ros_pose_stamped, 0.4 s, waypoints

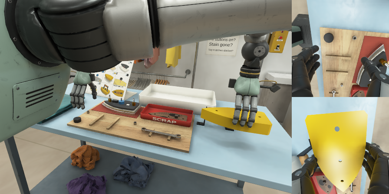R 490 -572 140, -1 -1 -100, -100 3 1, 107, tips 0 -64 145, 23 61 147, 0 61 147, -23 57 147. L 467 86 109, 0 -2 -100, 100 -1 0, 103, tips 0 61 145, 23 -59 146, 0 -60 146, -23 -60 146. Base. Camera -168 -405 417, 89 28 -35, 31 -95 3
right_pose: {position: {x: 0.4898, y: -0.5718, z: 0.1402}, orientation: {x: 0.698, y: -0.716, z: -0.001, w: 0.006}}
right_gripper: {position: 0.1066}
right_thumb: {thumb_x: 0.0000, thumb_y: -0.0637, thumb_z: 0.1453}
right_index: {index_x: 0.0230, index_y: 0.0613, index_z: 0.1466}
right_middle: {middle_x: 0.0000, middle_y: 0.0606, middle_z: 0.1472}
right_ring: {ring_x: -0.0230, ring_y: 0.0573, ring_z: 0.1466}
left_pose: {position: {x: 0.4666, y: 0.0859, z: 0.1093}, orientation: {x: 0.710, y: 0.704, z: -0.008, w: 0.009}}
left_gripper: {position: 0.1031}
left_thumb: {thumb_x: 0.0000, thumb_y: 0.0612, thumb_z: 0.1448}
left_index: {index_x: 0.0230, index_y: -0.0593, index_z: 0.1465}
left_middle: {middle_x: 0.0000, middle_y: -0.0596, middle_z: 0.1463}
left_ring: {ring_x: -0.0230, ring_y: -0.0600, ring_z: 0.1465}
base: {forward: 0.0000, left: 0.0000, turn_left: 0.000}

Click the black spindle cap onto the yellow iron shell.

right_pose: {position: {x: 0.4899, y: -0.5718, z: 0.1410}, orientation: {x: 0.698, y: -0.716, z: 0.000, w: 0.006}}
right_gripper: {position: 0.0917}
right_thumb: {thumb_x: 0.0000, thumb_y: -0.0267, thumb_z: 0.1451}
right_index: {index_x: 0.0230, index_y: 0.0392, index_z: 0.1485}
right_middle: {middle_x: 0.0000, middle_y: 0.0401, middle_z: 0.1491}
right_ring: {ring_x: -0.0230, ring_y: 0.0339, ring_z: 0.1473}
left_pose: {position: {x: 0.4208, y: 0.1188, z: 0.1059}, orientation: {x: 0.713, y: 0.701, z: -0.005, w: 0.006}}
left_gripper: {position: 0.1029}
left_thumb: {thumb_x: 0.0000, thumb_y: 0.0614, thumb_z: 0.1449}
left_index: {index_x: 0.0230, index_y: -0.0593, index_z: 0.1463}
left_ring: {ring_x: -0.0230, ring_y: -0.0603, ring_z: 0.1466}
base: {forward: 0.0000, left: 0.0002, turn_left: 0.000}
